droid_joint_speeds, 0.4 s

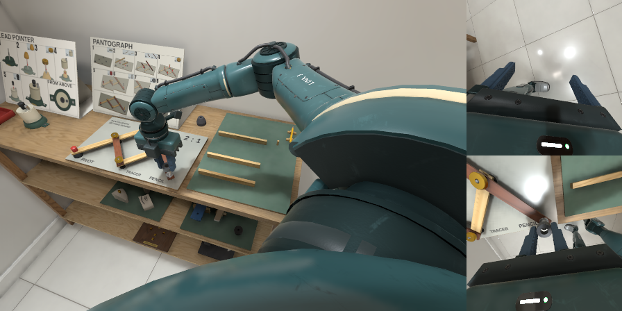R joints 81 42 -101 81 86 -72 104, 519 -255 926, -1 0 -100, -90 -43 1, 28. L joints 29 7 -118 31 65 -59 139, 200 254 547, -31 47 -82, 92 -6 -39, 110. Torso joints 497. Base. Head -48 46. Camera 82 -60 1425, 46 -52 -72, -75 -66 0

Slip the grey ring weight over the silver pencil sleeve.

[-0.03, -0.01, 0.00, -0.03, -0.01, 0.03, -0.01, 1.00, 0.00, 0.00, 0.00, 0.00, 0.00, 0.00, 0.00, 0.00, 0.000, 0.000, 0.000, 0.000, 0.00, 0.00]
